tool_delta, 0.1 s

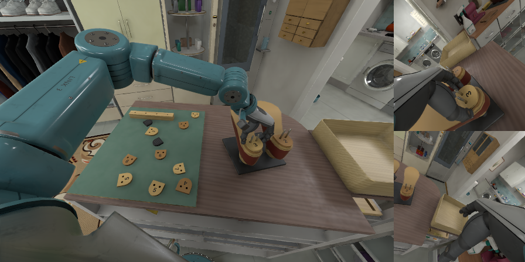R 500 109 71, 0 100 0, 45 0 89, 96, tips 15 -12 123, 21 106 124, 4 106 125. L 193 360 325, 0 100 -1, -98 0 -21, 55, tips 15 -11 125, 24 -81 126, 7 -80 126. Base. Head 27 45. Camera 512, 0 70 71, 100 0 0

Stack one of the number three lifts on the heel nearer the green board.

R500500500 L499502468500500500508t500503500i500494500m500495500 E499500
